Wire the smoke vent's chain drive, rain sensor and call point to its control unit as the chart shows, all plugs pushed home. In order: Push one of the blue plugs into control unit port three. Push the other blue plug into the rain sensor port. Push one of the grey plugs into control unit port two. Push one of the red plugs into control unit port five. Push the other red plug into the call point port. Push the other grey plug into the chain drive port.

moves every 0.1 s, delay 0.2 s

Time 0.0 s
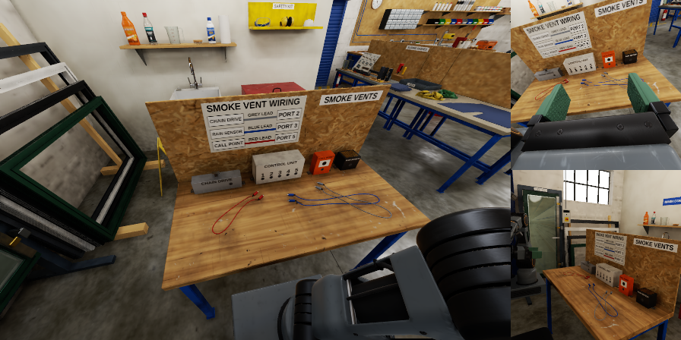C541 R615586292479507597598503521094e553542261 E489541

hold
R500497500
R500491500e500491500
R500482500e500482500
R500477500e499478500
R500476500e498479500
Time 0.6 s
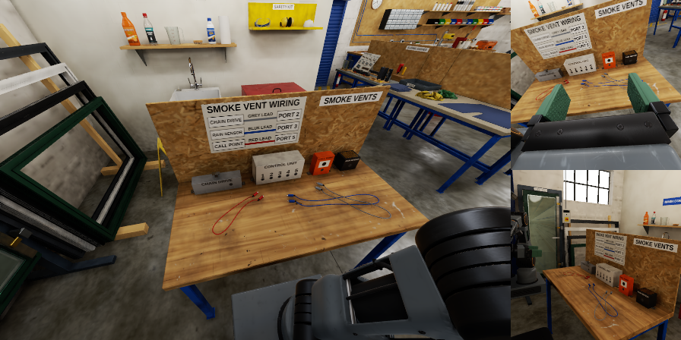C541 R615585292479507597598503521094e553543261 E489541

R500478500e499480500
R500480500e500480500
R500485500e502480499
R500493500e503487499
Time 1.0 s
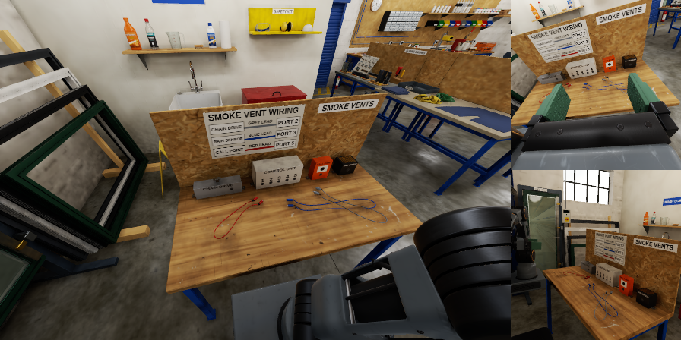C541 R615584292479507597598503521094e552543261 E489541

hold
hold
hold
hold
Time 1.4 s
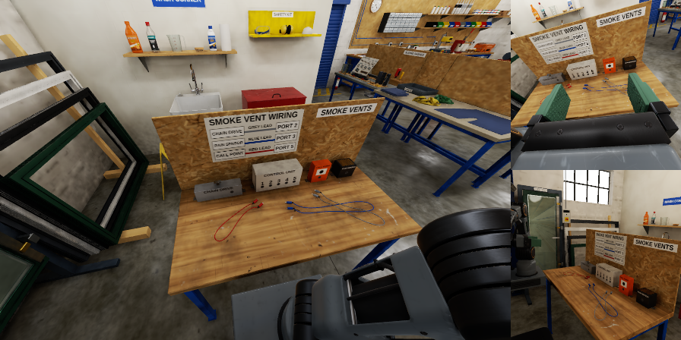C541 R615586292479507597598503521094e553542261 E489541

hold
B503500494
B508500483
B514500468
B520499456
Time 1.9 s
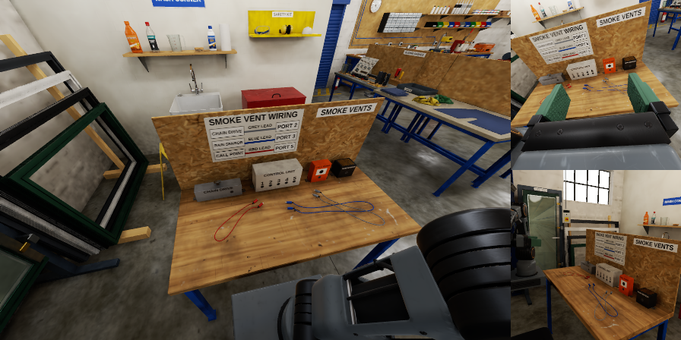C541 R615586292479507597598503521094e553542261 E489541

B526499445
R500500500 B530498438
B533498431
B534498428
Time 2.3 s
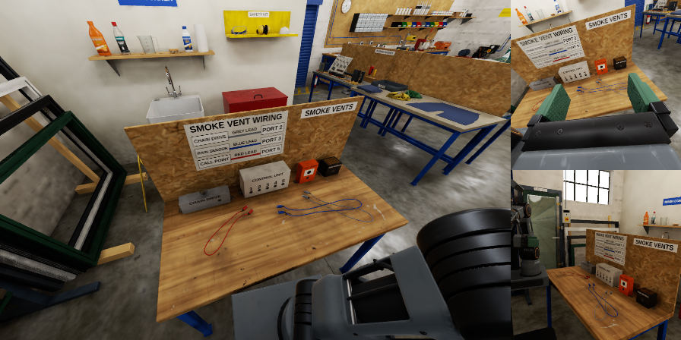C541 R615586292479507597598503521094e553542261 E489541

B535498427
B535497427
B533498430
B530498437
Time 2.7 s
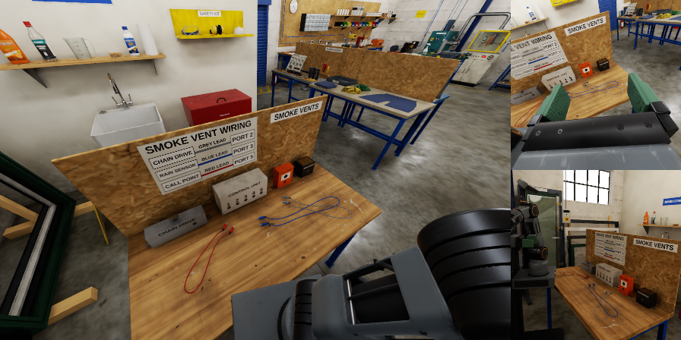C541 R615586292479507597598503521094e553542261 E489541

B527498445
B522499454
B517499468
B510499480
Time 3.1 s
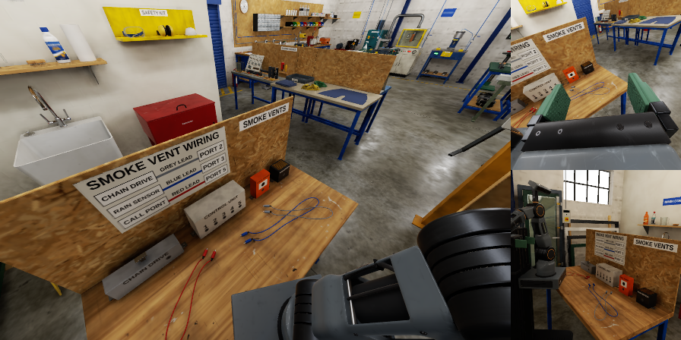C541 R615586292479507597598503521094e553542262 E489541

R500500500 B504500491
R500500500
hold
hold
